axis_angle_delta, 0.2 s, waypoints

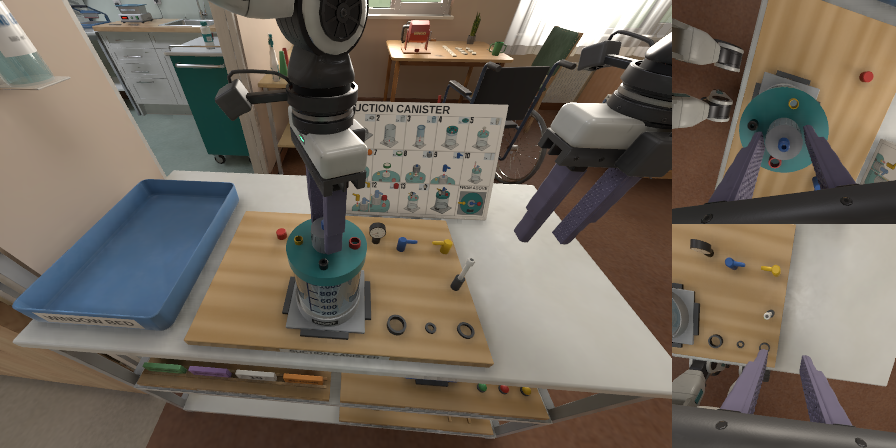R 410 -279 245, 0 0 -100, -2 -100 0, 44. L 417 31 226, 0 1 -100, 91 41 0, 53. Base. Head 3 45. Camera 151 4 505, 71 3 -71, 5 -100 0

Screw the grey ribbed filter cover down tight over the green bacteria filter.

right position: 0.0 0.0 0.0
left position: 0.0 0.0 0.0; rotation: 0.00 0.23 0.97 0.1; gripper: 1.3
base: 0.0 0.0 0.0
head: -0.1 -0.1
